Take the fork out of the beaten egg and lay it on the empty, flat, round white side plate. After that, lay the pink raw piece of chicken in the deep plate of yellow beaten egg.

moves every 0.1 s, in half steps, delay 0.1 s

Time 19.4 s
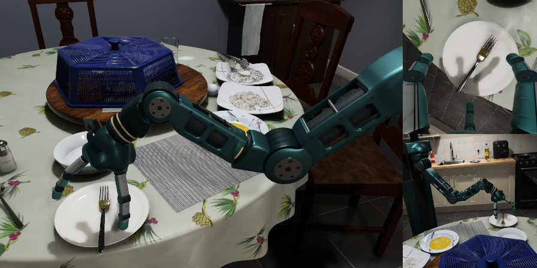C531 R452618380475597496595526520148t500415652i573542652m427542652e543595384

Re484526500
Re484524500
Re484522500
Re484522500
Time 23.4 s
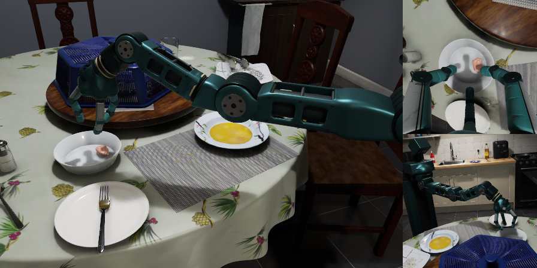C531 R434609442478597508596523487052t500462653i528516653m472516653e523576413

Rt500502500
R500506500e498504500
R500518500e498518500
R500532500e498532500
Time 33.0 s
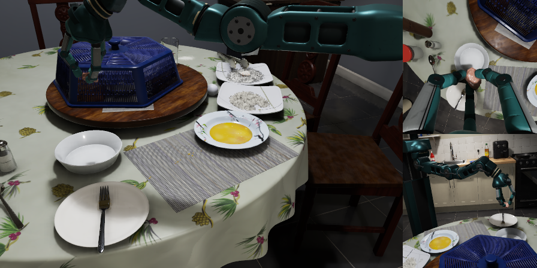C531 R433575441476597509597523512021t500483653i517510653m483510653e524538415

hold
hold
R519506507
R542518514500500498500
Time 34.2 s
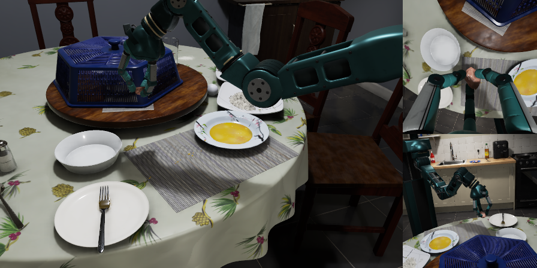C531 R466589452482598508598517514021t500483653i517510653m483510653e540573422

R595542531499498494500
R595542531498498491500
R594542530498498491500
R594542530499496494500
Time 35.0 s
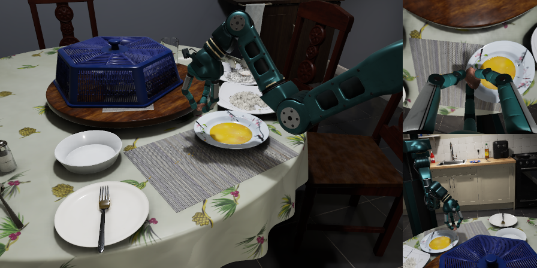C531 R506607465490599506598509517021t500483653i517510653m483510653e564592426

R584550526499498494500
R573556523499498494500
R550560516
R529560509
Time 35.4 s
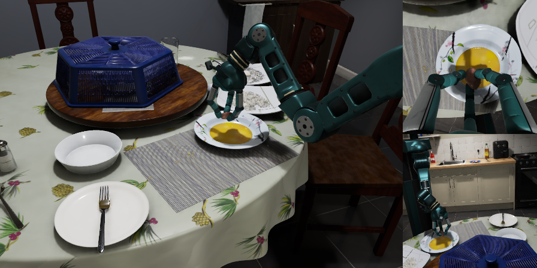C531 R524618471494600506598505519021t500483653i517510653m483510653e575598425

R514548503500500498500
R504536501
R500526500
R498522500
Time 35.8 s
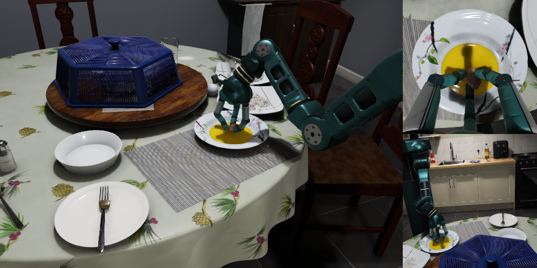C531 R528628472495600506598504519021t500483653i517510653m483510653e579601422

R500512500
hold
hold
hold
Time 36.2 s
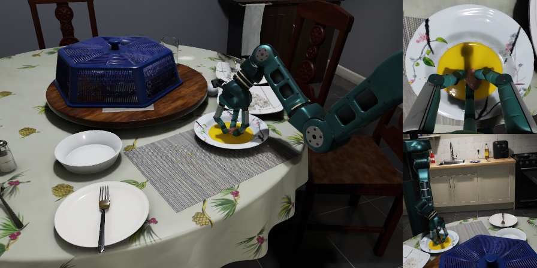C531 R528631472495600506598504519021t500483653i517510653m483510653e579602421

hold
Rt500500499m502499499
R498498500t500494500i503502500m497502500
R498490500t500483500i512507500m488507500
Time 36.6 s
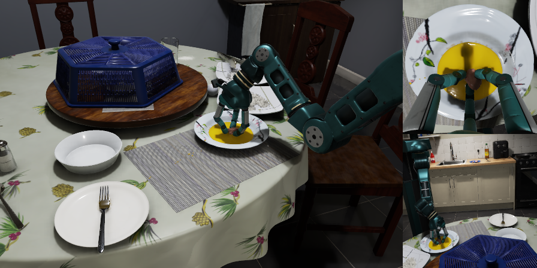C531 R528631472495600506598504519021t500483653i517510653m483510653e579602421

R500478500t500478500i517510500m483510500
R500454500i515509499m485509499
R500432500
R500422500
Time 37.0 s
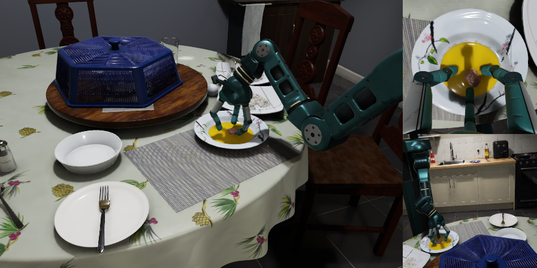C531 R528626472495600506598504519058t500462653i532518653m468519653e578601423

R500426502t500499500m499501500
R500442502
R500460500
R500480500
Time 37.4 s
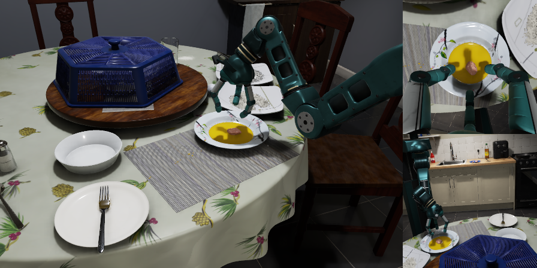C531 R528611472495600506598504519066t500459653i536521652m464521652e575596429

hold
hold
hold
hold
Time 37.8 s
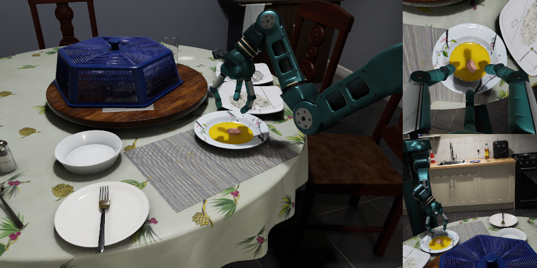C531 R528608472495600506598504519066t500459653i536521652m464521652e574595430

hold
hold
hold
hold
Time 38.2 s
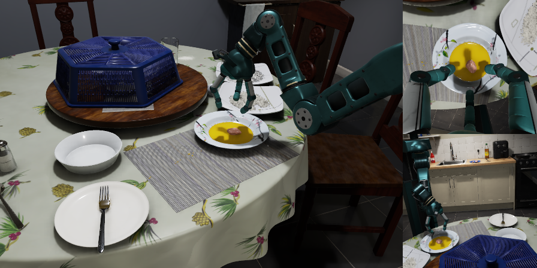C531 R528608472495600506598504519066t500459653i536521652m464521652e574595430

hold
hold
hold
hold
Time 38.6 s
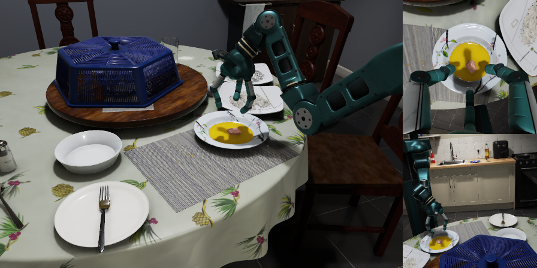C531 R528608472495600506598504519066t500459653i536521652m464521652e574595430

hold
hold
hold
hold
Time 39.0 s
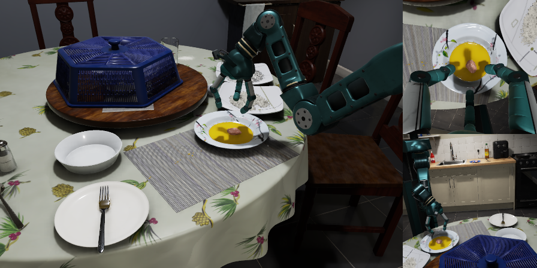C531 R528608472495600506598504519066t500459653i536521652m464521652e574595430

hold
hold
hold
hold
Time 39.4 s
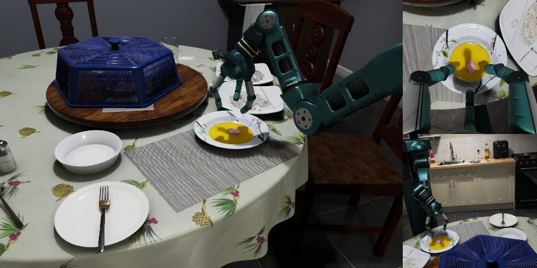C531 R528608472495600506598504519066t500459653i536521652m464521652e574595430

hold
hold
hold
hold
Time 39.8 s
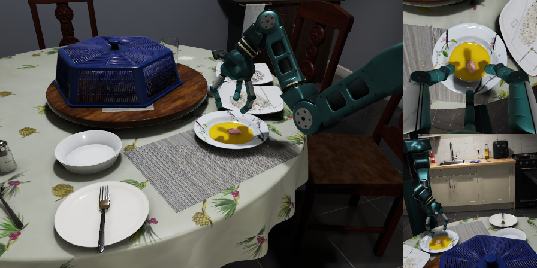C531 R528608472495600506598504519066t500459653i536521652m464521652e574595430

hold
hold
hold
hold
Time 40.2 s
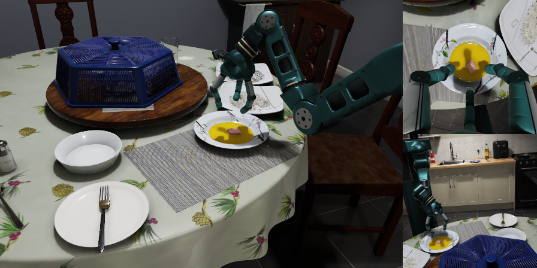C531 R528608472495600506598504519066t500459653i536521652m464521652e574595430

hold
hold
hold
hold
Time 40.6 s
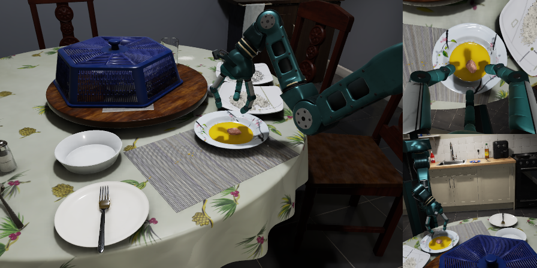C531 R528608472495600506598504519066t500459653i536521652m464521652e574595430

hold
hold
hold
hold
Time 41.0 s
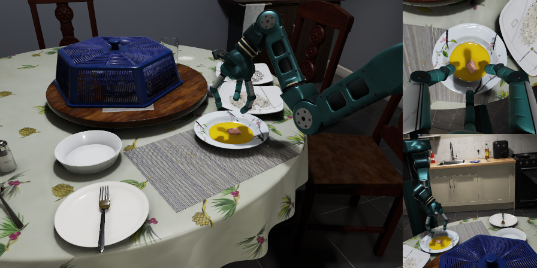C531 R528608472495600506598504519066t500459653i536521652m464521652e574595430

hold
hold
hold
hold
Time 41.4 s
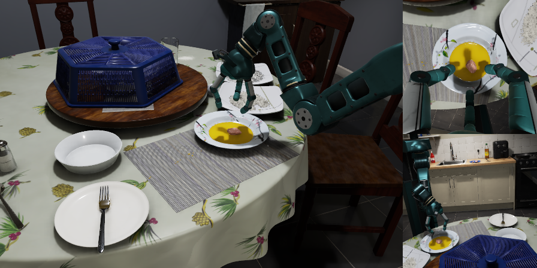C531 R528608472495600506598504519066t500459653i536521652m464521652e574595430

hold
hold
hold
hold
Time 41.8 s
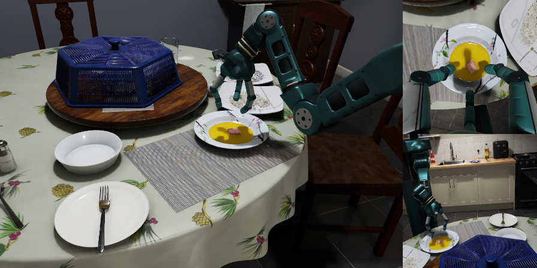C531 R528608472495600506598504519066t500459653i536521652m464521652e574595430

hold
hold
hold
hold
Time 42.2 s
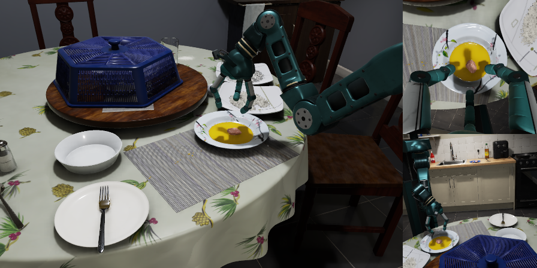C531 R528608472495600506598504519066t500459653i536521652m464521652e574595430

hold
hold
hold
hold
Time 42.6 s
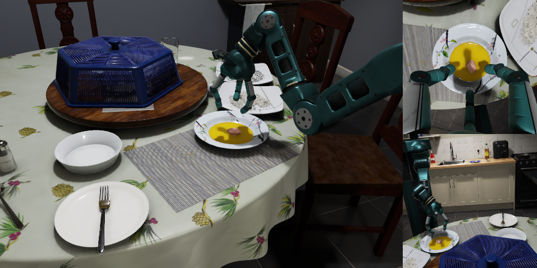C531 R528608472495600506598504519066t500459653i536521652m464521652e574595430

hold
hold
hold
hold
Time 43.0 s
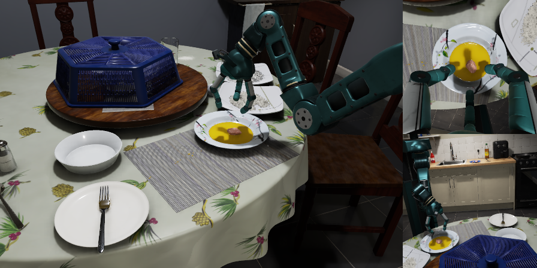C531 R528608472495600506598504519066t500459653i536521652m464521652e574595430

hold
hold
hold
hold
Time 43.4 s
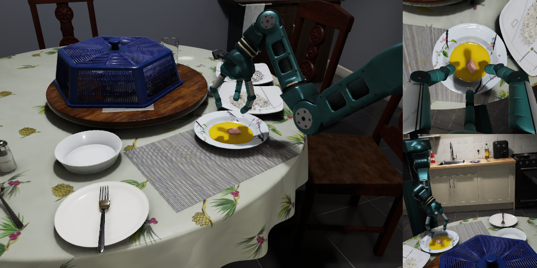C531 R528608472495600506598504519066t500459653i536521652m464521652e574595430

hold
hold
hold
hold
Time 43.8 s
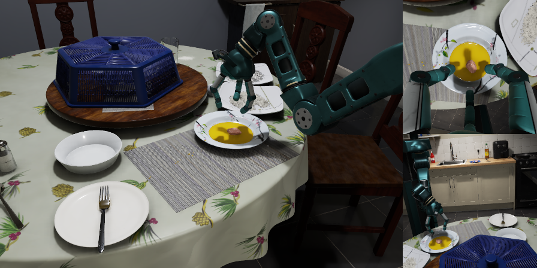C531 R528608472495600506598504519066t500459653i536521652m464521652e574595430

done
